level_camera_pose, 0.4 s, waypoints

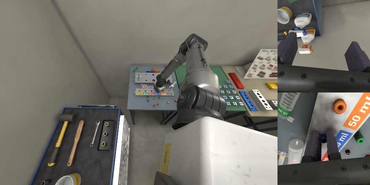R 189 791 488, 0 100 0, 49 0 -87, 14. L -326 246 -470, 0 100 0, -32 0 -95, 94. Base. Head -71 60. Camera 824, 0 86 51, 100 0 0
R547698372500600500549500413014 L419561133500600500468500405094 B500500500 E500500

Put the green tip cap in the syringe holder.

R547697372500600500549500413029 L419561132 E501500
